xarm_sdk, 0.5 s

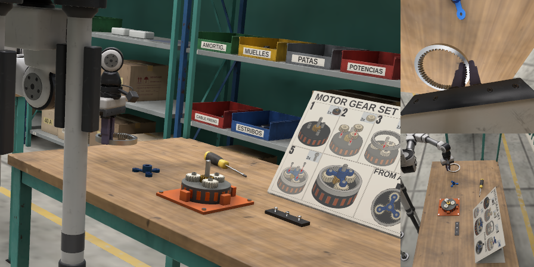R 566 38 72, -1 -1 -100, -100 -2 1, 10. Base. Camera -1023 -893 464, 91 37 -19, 39 -92 9
arm.set_servo_cartesian([566.4, 38.3, 72.3, 179.5, -0.7, -88.9])
arm.set_gripper_position(79)
base.move(0.0, 0.0, 0.0)

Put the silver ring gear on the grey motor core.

arm.set_servo_cartesian([530.6, -41.6, 140.5, 179.6, -0.6, -95.6])
arm.set_gripper_position(0)
base.move(-0.2, 0.1, 0.0)
